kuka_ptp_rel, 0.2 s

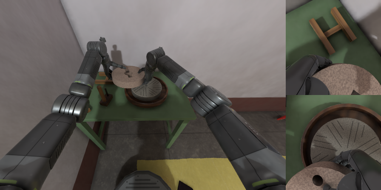R joints 84 6 -61 52 60 -76 154, 723 24 144, 50 71 -49, -6 -54 -84, 48, tips 19 28 123, 22 95 125, 4 87 126, -13 85 121, -27 90 107. L joints 78 7 -20 46 27 -91 102, 744 172 154, 29 -71 -65, -21 -71 68, 96, tips 15 12 123, 21 -111 122, 4 -107 125, -13 -107 122, -28 -102 103. Torso joints 204. Base. Camera 154 17 549, 68 -1 -73, -1 -100 1

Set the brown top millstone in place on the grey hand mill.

R: PTP_REL {A1 -0.16, A2 0.46, A3 0.16, A4 0.51, A5 0.20, A6 -0.06, A7 -0.31}
R: GRIP(32.5)
L: PTP_REL {A1 -0.41, A2 -0.13, A3 -0.08, A4 0.96, A5 -0.26, A6 -0.44, A7 0.85}
L: GRIP(91.2)
